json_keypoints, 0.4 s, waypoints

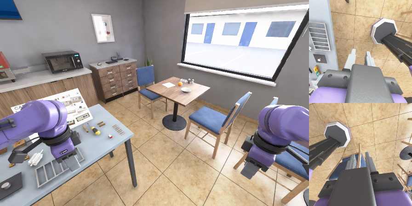R 379 -301 317, 0 0 -100, 72 -70 0, 30. L 379 299 316, 0 0 -100, -72 -69 0, 30. Base. Head 2 32. Camera 138 3 718, 85 4 -53, 4 -100 0
{"right": {"points": [379.3, -300.9, 436.6, 361.7, -283.4, 316.7, 397.1, -318.0, 316.6]}, "left": {"points": [379.0, 299.8, 436.1, 361.1, 282.3, 316.1, 396.8, 316.6, 316.0]}, "base": [0.0, 0.0, 0.000], "head": [0.043, 0.555]}

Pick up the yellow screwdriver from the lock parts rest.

{"right": {"points": [381.0, -299.6, 436.6, 363.1, -282.3, 316.6, 398.6, -316.8, 316.6]}, "left": {"points": [379.9, 300.8, 435.4, 361.8, 283.2, 315.5, 397.5, 317.6, 315.3]}, "base": [97.0, 6.6, 0.143]}
